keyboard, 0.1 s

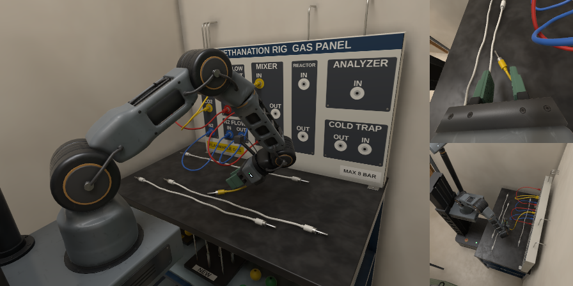R 22 422 773, -75 58 31, 38 -1 92, 32. Base. Camera 485, -3 35 94, 100 10 0

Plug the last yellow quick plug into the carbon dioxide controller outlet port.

> a13 f5 w6 q1
